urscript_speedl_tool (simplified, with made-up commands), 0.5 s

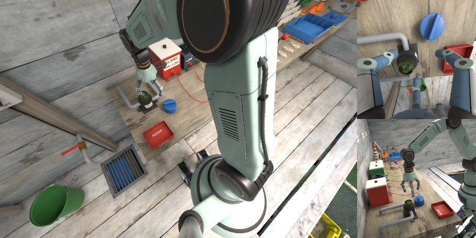R -138 482 419, 2 100 0, -2 0 -100, 88, tips 0 -52 146, 45 26 147, -45 26 146. Base. Camera 644, 0 89 46, 100 0 0

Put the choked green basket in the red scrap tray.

speedl(in_tool([-0.107, -0.013, -0.001, 0.00, 0.00, -0.32]), a=5)
rq_move(98)
set_thumb([0.000, 0.000, 0.000])
set_index([0.000, 0.000, 0.000])
set_middle([0.000, 0.000, 0.000])
set_base([0.000, 0.000, 0.000])
